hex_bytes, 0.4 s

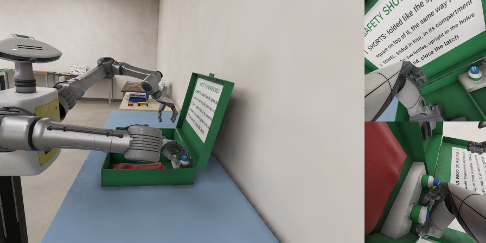R 37 466 974, 78 57 -25, 30 0 95, 58, tips 13 14 134, 25 88 136, 7 88 135, -11 88 132. L -63 334 1231, 0 100 0, -94 0 -35, 59, tips 12 -13 134, 25 -88 135, 7 -89 135, -11 -89 131. Base. Camera 557, 2 26 96, 100 -8 0

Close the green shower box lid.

6E77E56E68008008006D18008008008008008008008008008038107FF8008008008008008006F7800800800800800800800800800800800800800800800
